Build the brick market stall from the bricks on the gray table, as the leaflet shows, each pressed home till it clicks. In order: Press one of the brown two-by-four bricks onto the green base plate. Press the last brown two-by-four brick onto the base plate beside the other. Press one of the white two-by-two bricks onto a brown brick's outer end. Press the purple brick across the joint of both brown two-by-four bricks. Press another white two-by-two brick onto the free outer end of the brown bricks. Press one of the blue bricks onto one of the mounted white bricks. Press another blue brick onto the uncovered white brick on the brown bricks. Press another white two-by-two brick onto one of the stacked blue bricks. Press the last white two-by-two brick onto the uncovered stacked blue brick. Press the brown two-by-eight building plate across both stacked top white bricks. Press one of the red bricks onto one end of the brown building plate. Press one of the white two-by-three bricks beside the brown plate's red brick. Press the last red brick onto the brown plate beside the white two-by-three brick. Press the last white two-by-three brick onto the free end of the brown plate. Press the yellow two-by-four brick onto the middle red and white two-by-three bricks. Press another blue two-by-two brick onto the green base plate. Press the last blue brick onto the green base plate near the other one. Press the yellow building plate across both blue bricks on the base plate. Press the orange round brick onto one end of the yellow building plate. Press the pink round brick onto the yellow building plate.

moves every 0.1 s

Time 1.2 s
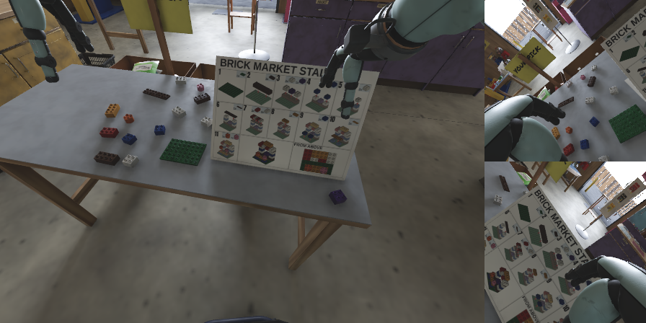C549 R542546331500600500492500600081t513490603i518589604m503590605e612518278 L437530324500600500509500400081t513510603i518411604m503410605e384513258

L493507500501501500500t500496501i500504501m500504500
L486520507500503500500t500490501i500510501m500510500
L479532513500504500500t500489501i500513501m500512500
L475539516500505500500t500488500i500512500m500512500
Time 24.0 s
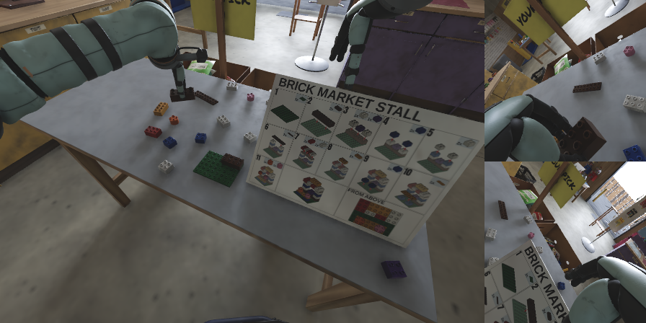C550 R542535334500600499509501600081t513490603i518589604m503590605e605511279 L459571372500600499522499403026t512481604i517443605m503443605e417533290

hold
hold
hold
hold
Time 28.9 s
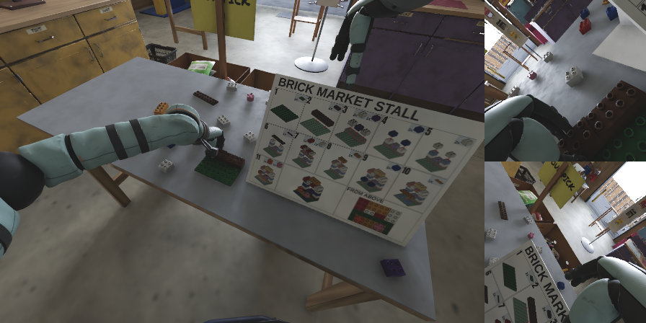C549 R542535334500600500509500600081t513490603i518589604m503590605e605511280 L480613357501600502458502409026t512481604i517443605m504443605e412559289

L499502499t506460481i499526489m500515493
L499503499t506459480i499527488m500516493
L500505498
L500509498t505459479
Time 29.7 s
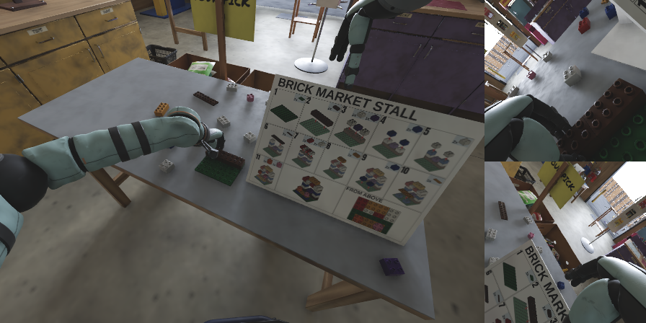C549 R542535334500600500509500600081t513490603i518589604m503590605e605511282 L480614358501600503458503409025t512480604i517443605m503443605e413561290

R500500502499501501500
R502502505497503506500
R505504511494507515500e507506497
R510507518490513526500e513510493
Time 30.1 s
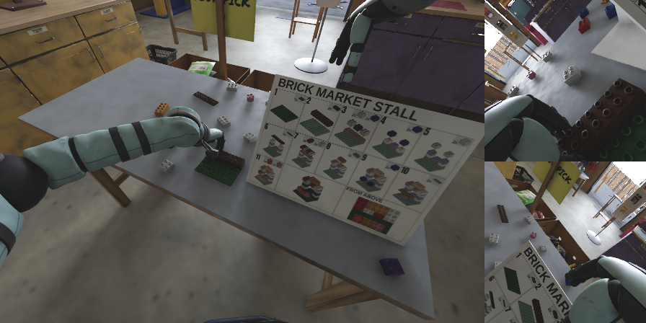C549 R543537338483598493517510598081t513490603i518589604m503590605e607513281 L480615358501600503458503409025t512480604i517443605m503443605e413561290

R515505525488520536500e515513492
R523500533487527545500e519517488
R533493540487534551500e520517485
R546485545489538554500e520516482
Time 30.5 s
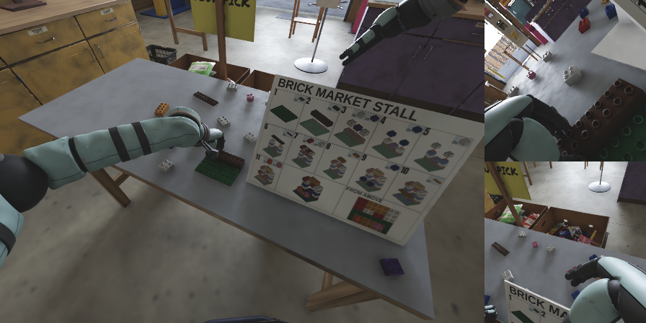C549 R553535354421561498536549579081t513490603i518589604m503590605e615520276 L480615358501600503458503409025t512481604i517443605m503443605e413561290

R559478545493540553500e518512482
R568476540495538547500e515510482
R566478531498533539500e512508485
R553483521500525529500e508504490
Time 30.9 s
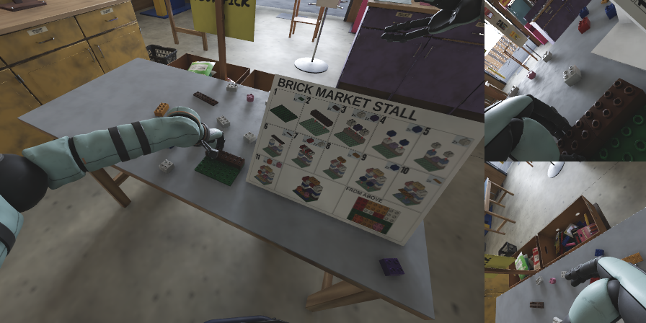C549 R580524371409503542529577556081t513490603i518589604m503590605e621524269 L480615358501600503458503409025t512481604i517444605m503443605e412561290

R532489511500515517500
R511495504
hold
hold
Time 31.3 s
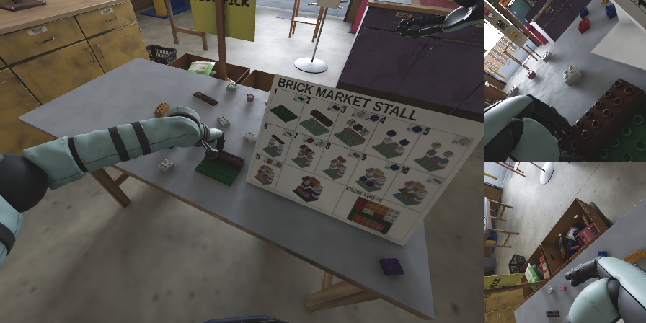C549 R586522373414495550526580554081t513490603i518589604m503590605e623524267 L480614358501600503458503409025t512481604i517443605m503443605e413561290

hold
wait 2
R498499501
R498499502
hold
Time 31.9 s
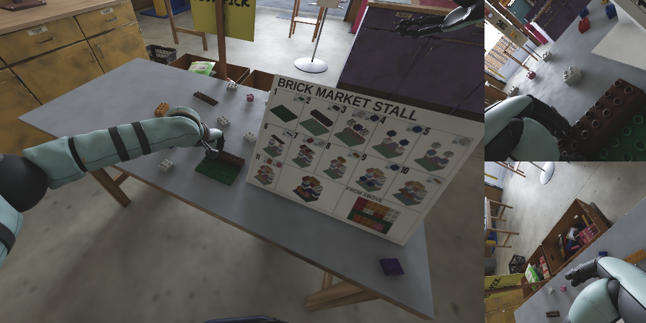C549 R585522373413495550526580554081t513490603i518589604m503590605e622524267 L480614358501600503458503409025t512481604i517444605m503443605e413561290

hold
hold
R499498501500501502500
R499495503500503507500
R499489507500507515500
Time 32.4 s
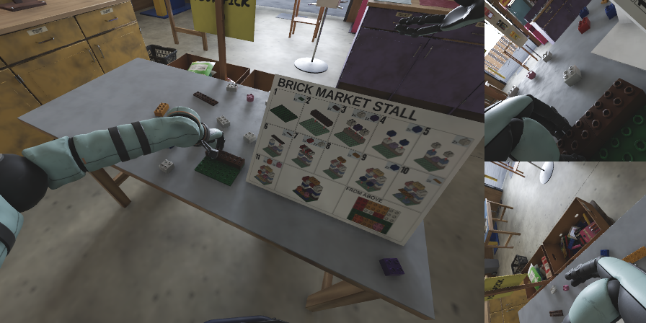C549 R586520374415490552523581553081t513490603i518589604m503590605e623525267 L480614358501600503458503409025t512481604i517443605m503443605e413561290

R501482512499512526500
R505476514498515537500
R512473515497517546500
R521474515496518554500
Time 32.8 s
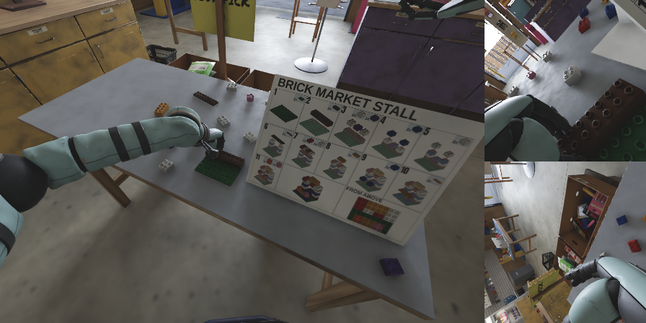C549 R589510380444454569488587548081t513490603i518589604m503590605e623526267 L480614358501600503458503409025t512481604i517443605m503443605e413561290

R528478513496518560500
R534485509496517563500
R537493506497515562500
R536501504498514558500
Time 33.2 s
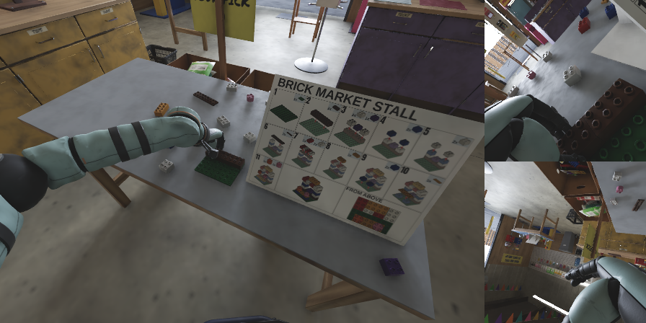C549 R606502385517440579432550553081t513490603i518589604m503590605e624529267 L480614358501600503458503409025t512481604i517443605m503443605e413561290

R532507501499512551500e501506501
R526509499500510541500e501505500
R519508499501507530500e500503501
R510506499501505518500
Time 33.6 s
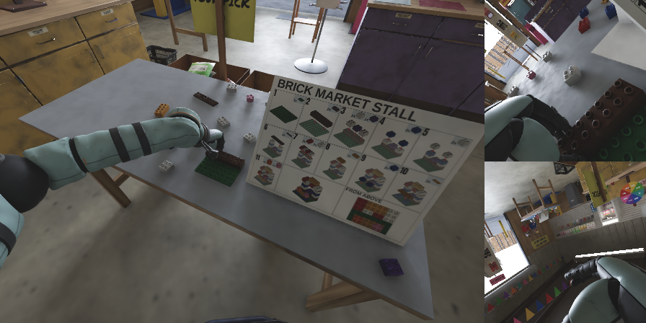C549 R620507385559467574423502563081t513490603i518589604m503590605e624531267 L480615358501600503458503409025t512481604i517443605m503443605e413561290

R503502500
R500499500500501501500
hold
hold
hold
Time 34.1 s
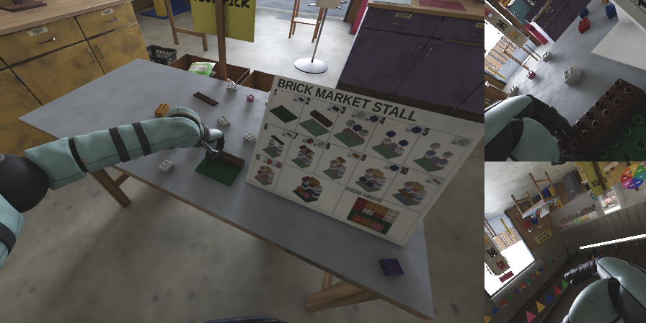C549 R621508385563471572424497565081t513490603i518589604m503590605e624531267 L480615358501600503458503409025t512481604i517443605m503443605e413561290

R500500501500500502500
R503503500500502509500
R509509499500505519500
R515516498500507528500e501512504
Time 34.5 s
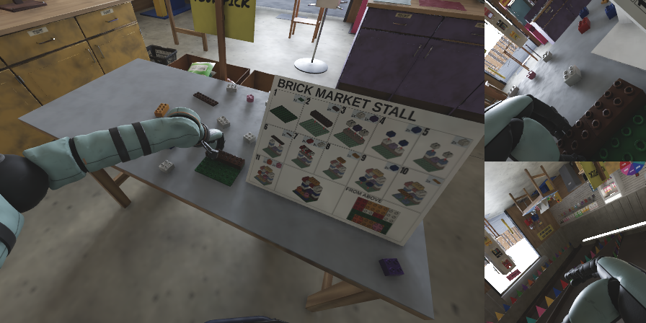C549 R624510385569481570428486568081t513490603i518589604m503590605e624531267 L480615358501600503458503409025t512481604i517443605m503443605e413561290

R519527496498510537500e501518504 Le502507500
R521539492495512544500e501520504
R520550486492514548500e502521502
R515561480488516551500e503523498
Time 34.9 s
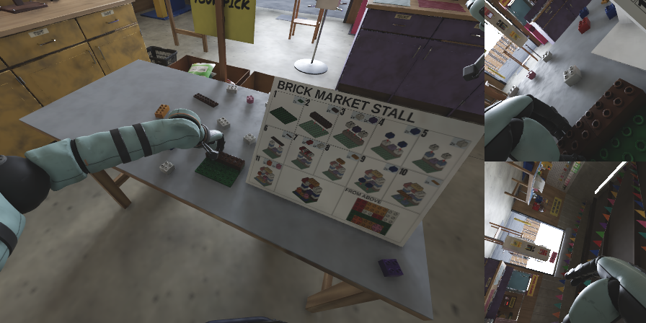C549 R633526382577526559455457578081t513490603i518589604m503590605e625540267 L480615358501600502458503409025t512481604i517444605m503443605e413561290

R507567474484516551500e503524498
R499565468482515548500e504524494
R493557463480513543500e504522491
R489547461480510537500e503521492
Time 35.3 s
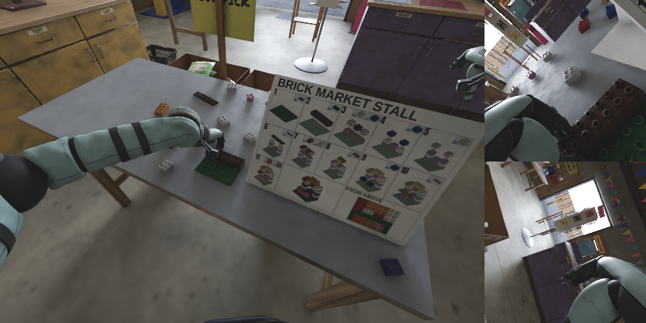C549 R634559365538589525511469594081t513490603i518589604m503590605e628549263 L480614358501600503458503409025t512481604i517444605m503443605e412561290

R487535464482507531500e502520493
R489524470486505524500e502514493
R491515478489503517500e501509495
R494506487493501509500e500505499
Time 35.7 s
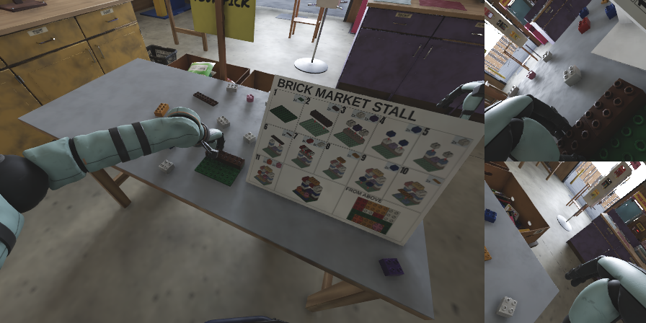C549 R628572351503600503526497597081t513490603i518589604m503590605e629556260 L480615358501600503458503409025t512481604i517444605m503443605e412561290

R497502495
R499500499499500501500
hold
hold
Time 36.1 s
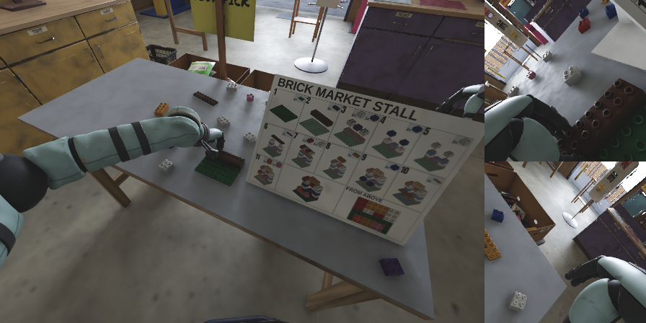C549 R628572350499600500526500597081t513490603i518589604m503590605e629556259 L480614358501600503458503409025t512481604i517444605m503443605e412561290

R509493495t500502501i500498501m500497500 L498502499t504468487i500521492m501511496
R518486491t500508501i500492501m500492500 L498496498t501488497i500507498m500504499
R514473493500499499500t500511501i500489501m500488500 L499496498500500500500t500501500i500499500m499500500
R504464498500496499500t500513500i500488500m500488500 Lt500501500m500499500
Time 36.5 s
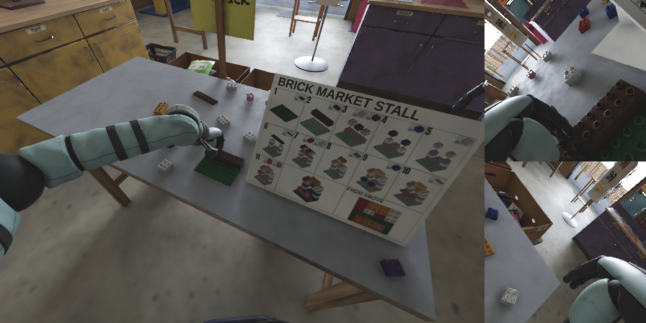C550 R633566347500600500525500597072t513497605i518581606m503582605e630552256 L480613357501600502458502409028t512482604i517442605m503442605e412560288

R490474516500489500500t500506500i500496500m500497500 L498497498t500501500i500499500m500498500
R481494533500484500500t500512500i500493500m500496500 L498495498t500501500i500498500m500498500
R486519536500483499500t500503500i500498500 L496484499t500505500i500494500m500495500
R496540530500485499500t500502500i500496500m500495500 L491472497500501500500t501510500i500488500m500490500
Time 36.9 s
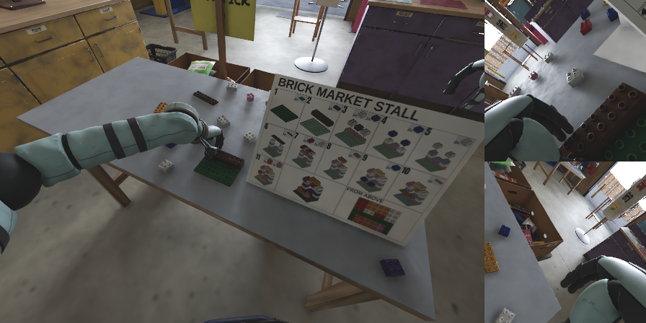C550 R629563358500600499504501600053t513508605i518573606m503575605e624552270 L479610357501600502458502409034t512485604i517439605m503439605e411558288

R502550519501489500500t500510499i500494500m500496500 L476469490500503500500m501490500
R504554510501492500500t501524496i500485499m500493499 L458472484499504500500t501505500
R501554505501494499500t500498500i500501500m500499500 L446483480499504500500i501498500
R498554502501496499500 L442493480499504500500m500499500e460490470
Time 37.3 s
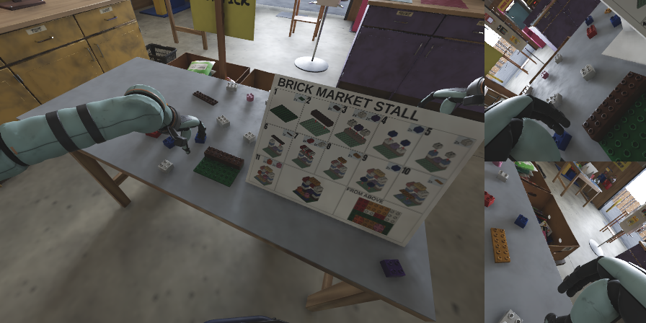C549 R630587365500600499490501600032t513521603i518564605m504569605e619563273 L463599351501600502453502412052t513493604i517429605m504429605e396551280

R497549499500497499500 L444505482498504500500
R497542497 L453513484498504501500
R496533497 L470521490t500499500
R496523497 L486524495499501500500
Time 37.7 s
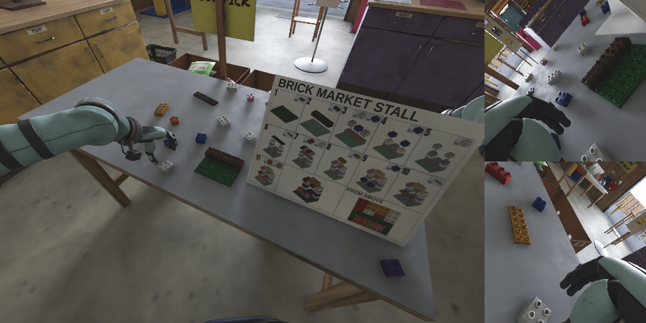C549 R629606365500600499487501599050t513508605i518571606m504571605e618572272 L444605345500600501449501414052t513493604i518429605m504429605e384551269

R497512498t500499500 L495516498
hold
hold
L500499498
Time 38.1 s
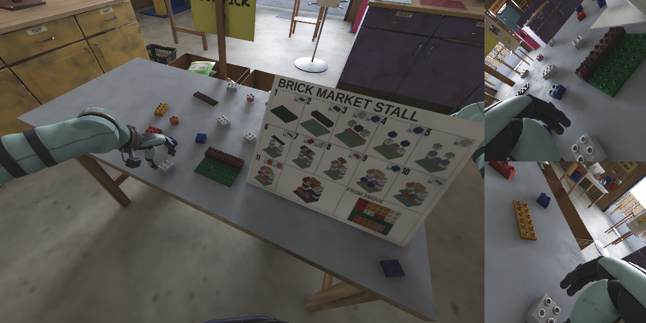C549 R628610365500600499488501599051t513508605i518571606m504571605e617574271 L443609344500600500448500414051t513493604i518429605m504429605e384553268

hold
hold
R500498498
L499500499
R500498498
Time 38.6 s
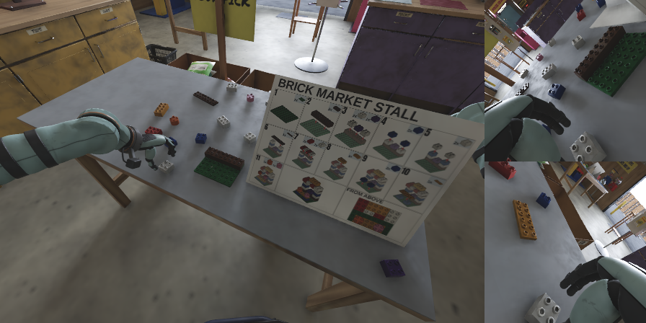C549 R629610364500600499488501599051t513508605i518571606m504571605e618574271 L443610344500600500448500414051t513493604i518429605m504429605e384553268

R500498498
hold
hold
R499506499t500505500i500496500m500495500
R499513499
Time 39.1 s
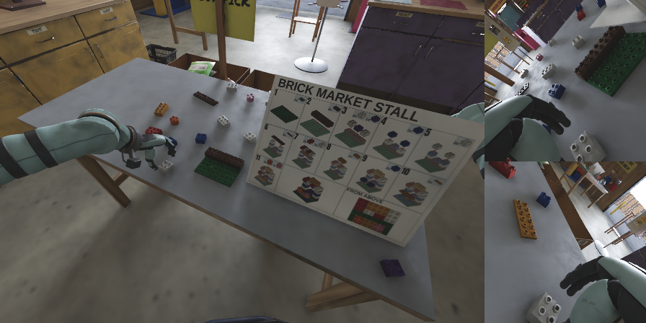C549 R629611364500600499488501599049t513508605i518571606m504570605e617575271 L443610344500600500448500414051t513493604i518429605m504429605e384553268

R500512499t500505500i500496500m500495500
R499508499501500500500t500504500i500495500m500495500
R499503498t500504500i500495500m500495500
Rt500504500i500495500m500495500
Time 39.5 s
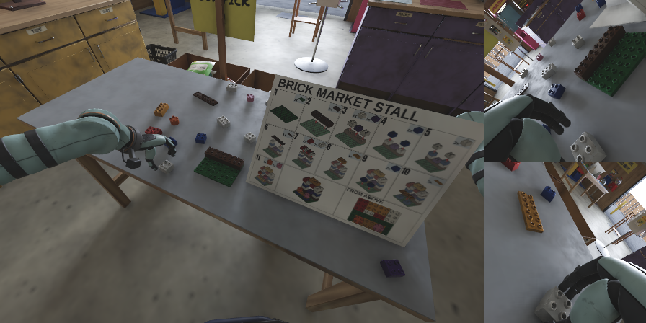C549 R629616364500600500487500599039t513513605i518565606m504564605e617577270 L443610344500600500448500414051t513493604i518429605m504429605e384553268

Rt500504500i500494500m500495500
R499498499t500504500i500494500m500495500
Rt500504500i500494500m500495500
Rt500501500i500498500m500499500
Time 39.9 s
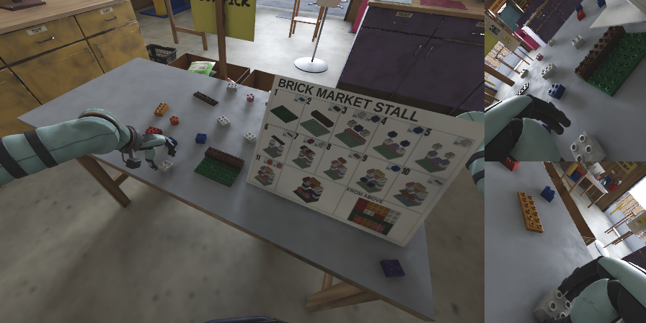C549 R629615364500600500488500599029t513517605i518558606m504558606e617577270 L443610344500600500448500414051t513493604i518429605m504429605e384553268

Rt500510498i500493498m500497499
Rt501521494i500487496m500494497
R500496498t503528491i499483494m500491497 L499496498
R505486496 L493487493500504500500
